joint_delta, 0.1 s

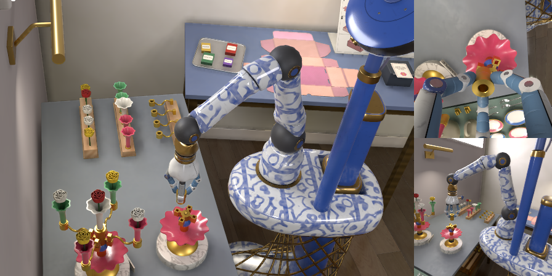R joints -38 12 -10 110 2 58 -117, 404 198 253, 0 0 -100, -81 58 0, 26, tips 0 -20 146, 18 11 146, -19 11 146. Torso joints 581. Base. Camera 499 1289 1489, -10 -73 -68, -99 5 10

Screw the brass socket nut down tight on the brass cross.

R485494515503497504502485t500509496i491494495m510493495 B500500500
